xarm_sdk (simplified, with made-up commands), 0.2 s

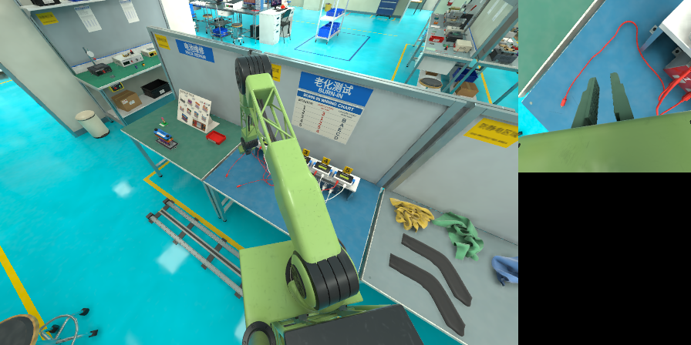R 946 131 147, 48 12 -87, 25 -97 0, 21. Base. Head -10 52. Camera 14 182 1088, 61 -11 -79, -17 -99 0
arm.set_servo_cartesian([946.0, 130.9, 146.9, 179.9, -30.0, 14.5])
arm.set_gripper_position(168)
base.move(0.0, 0.0, 0.0)
head.move(-9.9, 52.0)

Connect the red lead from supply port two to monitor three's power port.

arm.set_servo_cartesian([928.9, 152.5, 138.2, 179.9, -30.1, 26.7])
